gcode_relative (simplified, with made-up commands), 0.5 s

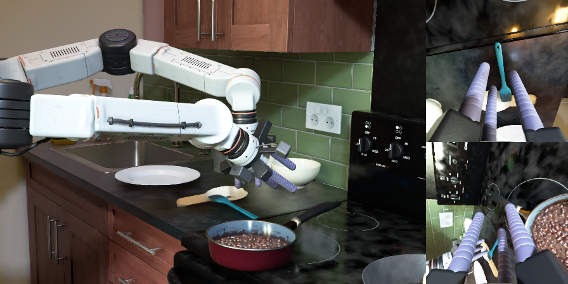R 858 83 154, 60 57 -55, 46 -82 -35, 48. L 752 328 82, 6 0 -100, -67 -74 -4, 44. Camera 895 -1142 454, -15 97 -18, 99 16 1

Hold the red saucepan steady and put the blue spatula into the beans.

T1 G91 G1 X21.1 Y25.0 Z-27.3 A1.6 B2.6 C0.1 S48.0
T2 G91 G1 X1.7 Y-0.9 Z-21.7 A1.2 B4.5 C-2.5 S43.7
